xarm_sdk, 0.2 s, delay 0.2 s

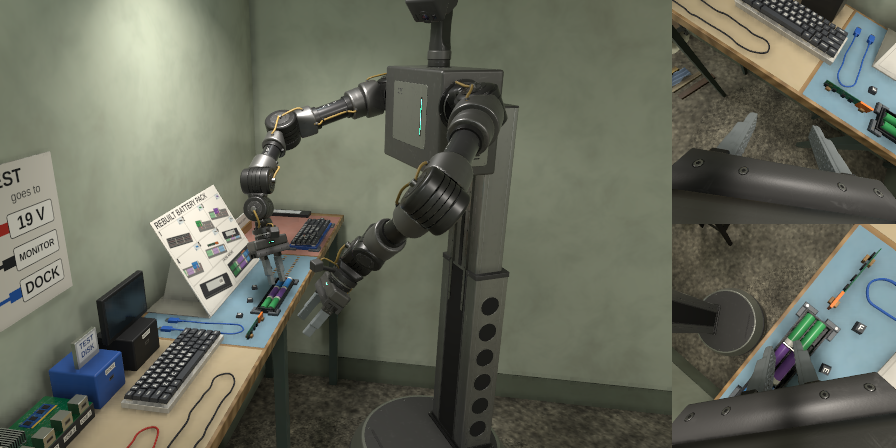R 519 -14 72, -15 34 -93, 91 40 0, 26. L 504 270 79, 64 -6 -77, -9 -100 0, 73. Base. Camera 773 1378 703, -28 -91 -31, -96 30 0
right.set_servo_cartesian([519.4, -14.0, 72.2, -179.9, -21.5, 113.8])
right.set_gripper_position(198)
left.set_servo_cartesian([503.5, 270.2, 78.6, 179.8, -40.0, -5.0])
left.set_gripper_position(563)
base.move(0.0, 0.0, 0.0)

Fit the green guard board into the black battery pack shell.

right.set_servo_cartesian([563.8, 56.0, 70.3, -180.5, -40.5, 80.4])
left.set_servo_cartesian([503.1, 269.8, 79.1, 179.8, -40.1, -5.1])
